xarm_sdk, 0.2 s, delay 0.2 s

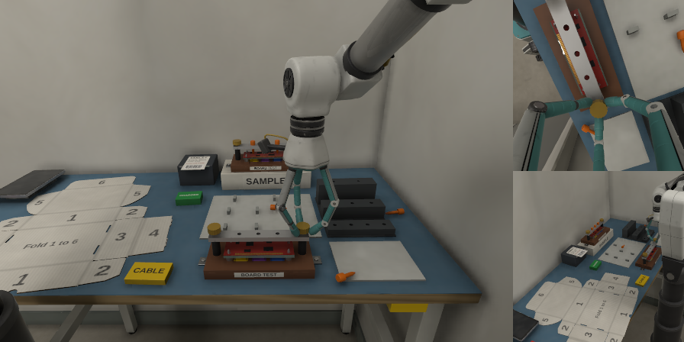R 282 -467 83, 0 1 -100, 68 -74 -1, 22, tips 0 -17 199, 16 9 199, -15 10 199. Base. Camera -218 -435 435, 91 11 -41, 10 -99 -4
arm.set_servo_cartesian([281.6, -467.2, 82.9, -179.6, -0.1, 42.6])
arm.set_gripper_position(109)
arm.move_thumb(0.0, -17.3, 198.8)
arm.move_index(15.6, 8.5, 199.0)
arm.move_middle(-14.8, 9.6, 198.7)
base.move(0.0, 0.0, 0.0)

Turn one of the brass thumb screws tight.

arm.set_servo_cartesian([281.9, -467.8, 83.7, -180.1, 0.2, -18.2])
arm.set_gripper_position(36)
arm.move_thumb(0.0, -8.3, 195.9)
arm.move_index(2.1, 1.4, 194.2)
arm.move_middle(-3.1, 1.7, 194.2)
base.move(0.0, 0.1, 0.0)
